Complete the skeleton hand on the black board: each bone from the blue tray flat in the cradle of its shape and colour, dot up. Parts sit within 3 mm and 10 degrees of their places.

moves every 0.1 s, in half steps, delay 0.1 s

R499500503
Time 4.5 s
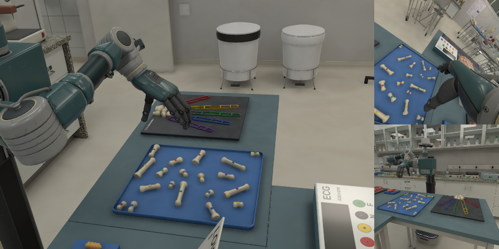C527 R478611475500600500597500474096t515488623i521606624m504606625r487607622l472604602e424577405

Rm500498500
Ri498500500m500481499r500489501l500498501
Ri496500500m500456485r500458494l502476507
Ri495500500m502444462r502436467l506446496
Rm502458456r503448447l507438468
Ri498500500m502482468r502476456l504462454
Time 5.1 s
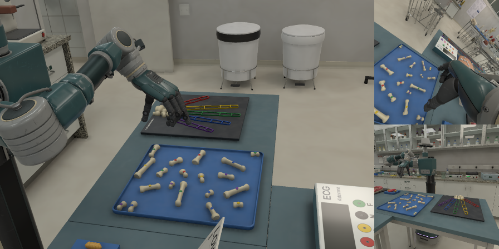C527 R478611475500600500597500474076t515488623i517605624m505553600r488551604l476564606e424577405

Rl502488463
Rm500499494l500500484
Ri500499500m500500496r500501495l501500494
Rt500506501i500494501
Rt500511501i499489501
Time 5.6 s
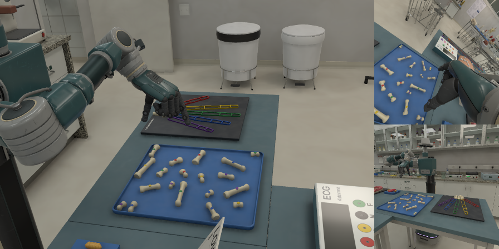C527 R478611475500600500597500474071t515488623i516604624m506544575r490540568l479538560e424577405

Rt500512501i499485501
Rt500513500i500486500
Rt500513500i500487500
Rt500513500i500488500
Rt500513500i500487500
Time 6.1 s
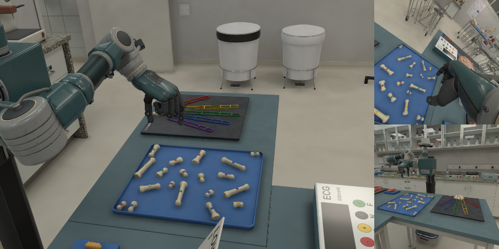C527 R478611475500600500597500474041t515507624i515583625m506544575r490540566l479539559e424577405

Rt500512500i500489500
R497498503t500510500i500495500
R495498504t500499500i500499500
R496498506t500508498i501488497m500500498r500500498l500501499
Rt500501500i500497500m500500499r501500500l500501500
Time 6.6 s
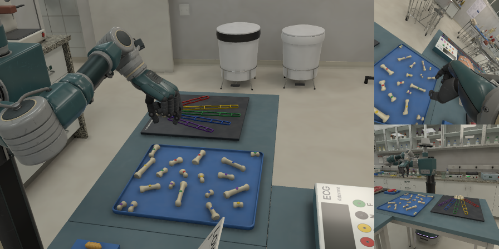C527 R477611475500600500597500474023t515520624i515572625m506544575r490540566l479539559e424577405

Rt500507499i500494499r500500499
Rt502521495i503483495m500500498r500500498l500500499
R499498503t500504500i500497500m500500501r499500500l500499500
R499490503t500495502i499507502r500500501e499494498
R499478503t499488503e499480498
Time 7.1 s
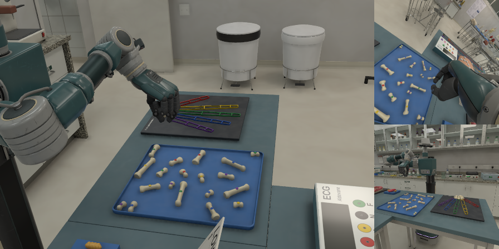C527 R478611476500600500597500474002t516534622i517559623m506544573r490540565l478539559e424577405

R497464503e499464498
R497452503e499454498
R497442503e499448498
R499440503e500446500
R499448503e499452498
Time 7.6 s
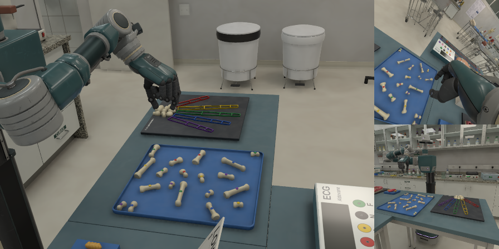C527 R477601476500600500597500474017t515524624i515569626m506544574r490540566l478539559e424567405

R499452503e499456498
R497456503e499458498
R497456503e499458498
R497456503e499458498
R499454503e499458498
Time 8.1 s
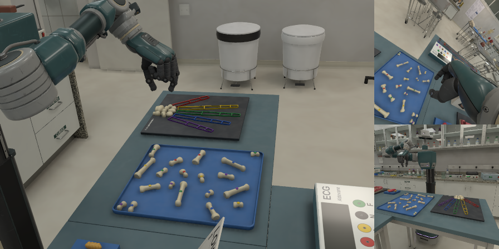C527 R477587476500600500597500474017t515524624i515569626m506544574r490540566l478539559e424555405

R499456503e499458498
R499464503e498462496
R497478503e498472496
hold
hold
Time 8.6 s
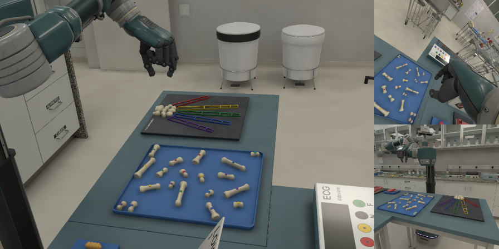C527 R477578476500600500597500474017t515524624i515569626m506544574r490540566l478539559e424545405

hold
hold
hold
B500501500
B500507498
B500516494
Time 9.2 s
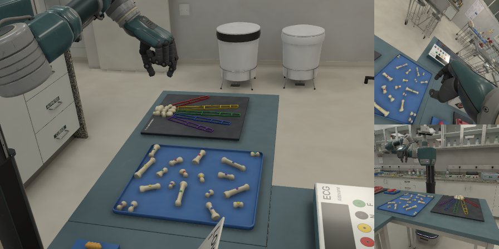C527 R477578476500600500597500474017t515524624i515569626m506544574r490540566l478539559e424544405

B500526491
B499536488
B499544485
B499551482
B500557481
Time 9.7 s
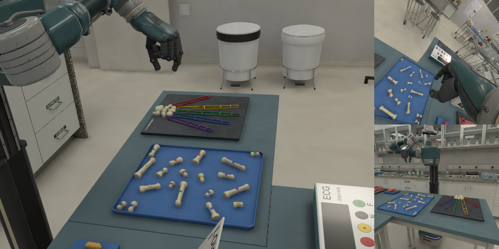C527 R481578487500600500595500470017t515524624i515569626m506544574r490540566l478539559e425544417

B500562479
B500566478
B500568477
B500569477
B500568476
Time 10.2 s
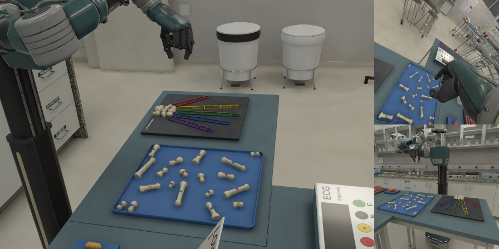C527 R488578509500600500593500463017t515524624i515569626m506544574r490540566l478539559e427544443

B500566477
B500562478
B500557480
B499552482
B499545485
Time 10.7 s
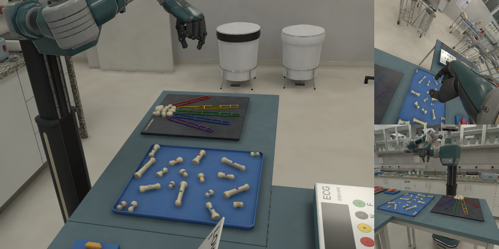C527 R496578528500600500590500456017t515524624i515569626m506544574r490540566l478539559e431544469

B499537488
B500527491
B500518493
B500508497
hold
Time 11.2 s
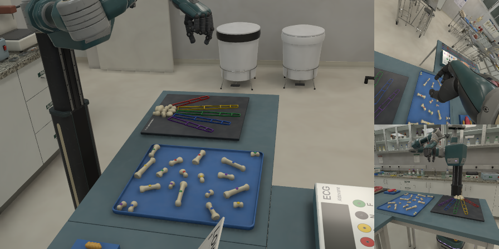C527 R502578540500600500588500452017t515524624i515569626m506544574r490540566l478539559e434544483

hold
hold
hold
hold
hold
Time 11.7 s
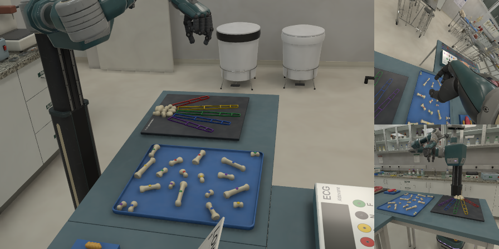C527 R502578539500600500588500452017t515524624i515569626m506544574r490540566l478539559e434544483

hold
hold
hold
R498500505
R497502508503500501500
R496508511506498504500
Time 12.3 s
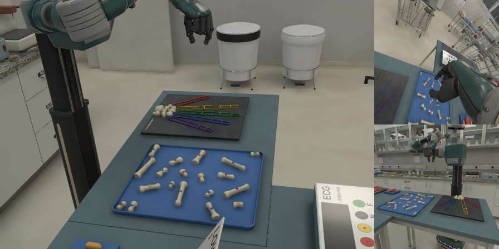C527 R502578540500600500588500452017t515524624i515569626m506544574r490540566l478539559e434544484

R493512514510496507500
R489514520513496509500e496506495
R488518526518496511500e493502494
R486520531521496512500e492506493
R482522537526496514500e496516495
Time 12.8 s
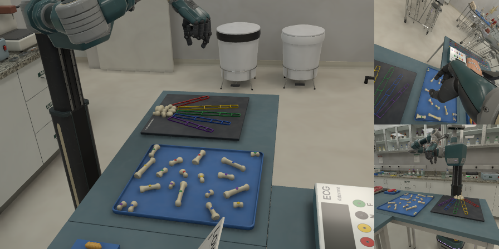C527 R500582545493599512589512456017t515524624i515569626m506544574r490540566l478539559e433546483

R480520542532496516500e496518495
R477518546535496519500e492518493
R473514552540496521500e489518490
R470510555544498524500e489520490
R471502557548500524500e490516493
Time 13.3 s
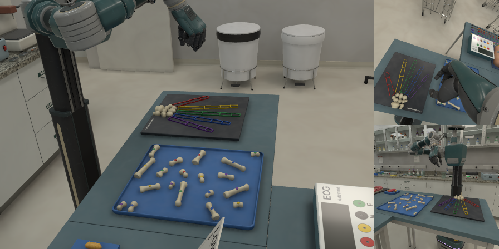C527 R493587557477588541586538467017t515524624i515569626m506544574r490540566l478539559e432550481

R473494561551504525500
R476484562556506525500e489526490
R478472558561508527500e483520488
R485460553564512530500e481520487
R493450547565518532500e485526491
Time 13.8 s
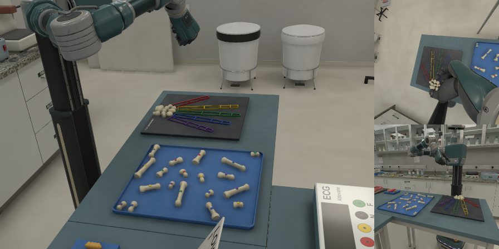C527 R487582573463551578573567490017t515524624i515569626m506544574r490540566l478539559e429554479

R507438539568522533500e482530490
R519432527569526534500e482530490
R531428510570530538500e480528489
R545428493571534540500e477528489
R561430474572540542500e475530489
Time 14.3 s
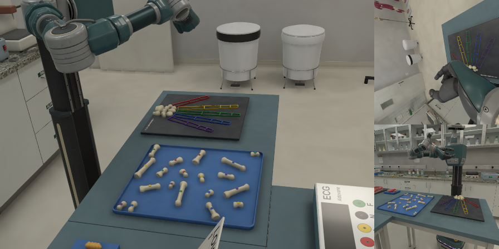C527 R490565580475493597554582520017t515524624i515569626m506544574r490540566l478539559e425561477

R574442455569544545500e476532491
R584456435569546550500e477534493
R591474416568548552500e474532492
R593496400565552556500e475532494
R591522386562552559500e472530493
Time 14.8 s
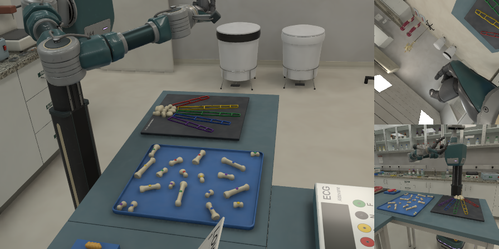C527 R512549565525437573536576554017t515524624i515569626m506544574r490540566l478539559e419568475

R585550378561552565500e473530495
R575576371558552568500e473526495
R560600371556550569500e471524494
R541624378555548572500
R521642387551546573500
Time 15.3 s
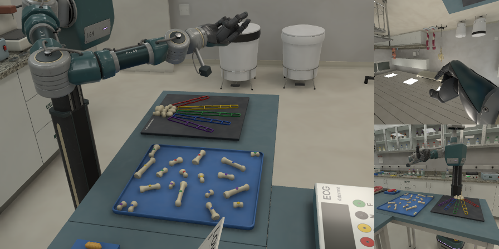C527 R536567527586449506527556579017t515524624i515569626m506544574r490540566l478539559e413574473

R499652397548544577500e472524497
R476660405547542578500e472522497
R452666419544538581500e472520497
R434662427539536581500e472518497
R418646436532532580500e476518500
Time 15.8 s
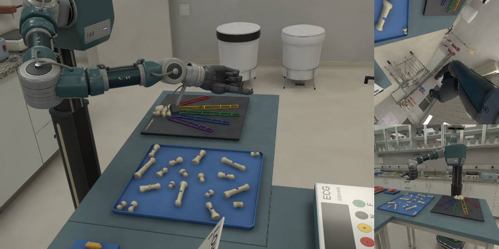C527 R533606501593513466527539588017t515524624i515569626m506544574r490540566l478539559e405581473

R410622447525524574500e478518501
R407594455520516568500e481516502
R410572462517508561500e484516503
R412552468513502553500e486516504
R417540472511498548500e488516503
